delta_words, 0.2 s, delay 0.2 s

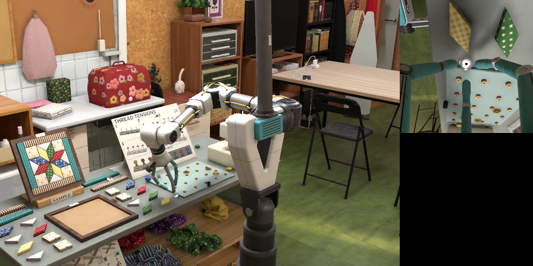R -113 904 1939, 23 93 29, -42 -17 89, 35, tips 0 -24 199, 20 12 199, -21 12 199. Base. Camera 1717, 0 32 95, 100 -1 0

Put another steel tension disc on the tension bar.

R right 3 down 10 away 4 cw 4 open 3t500499500i502501500m499501500 B500500500
